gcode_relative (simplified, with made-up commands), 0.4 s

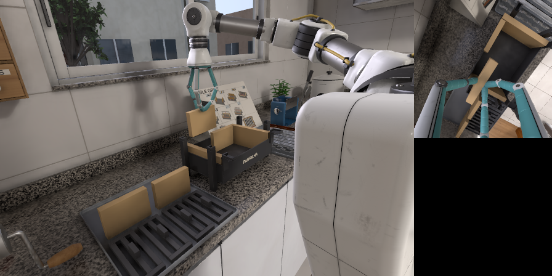R 601 -156 246, 3 1 -100, -99 -14 -3, 13, tips 0 -20 199, 5 8 196, -5 8 196. Base. Camera -32 274 421, 77 -54 -35, -59 -80 -7

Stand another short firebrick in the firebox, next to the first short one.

G91 G1 X1.1 Y-4.2 Z-16.9 A0.0 B0.0 C0.0 S0.0
